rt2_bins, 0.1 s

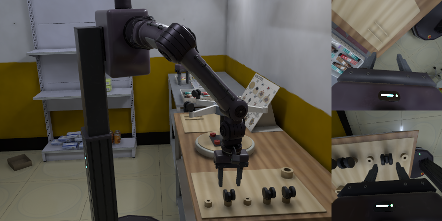R 262 -528 105, 2 7 -100, -95 33 0, 52. L 520 417 252, 0 0 -100, -93 -37 0, 59. Base. Camera -298 -1377 693, 34 89 -30, 93 -37 -3

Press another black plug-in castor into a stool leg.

0 128 129 124 127 129 128 134 128 128 128 128 128 128 118 128 128 128
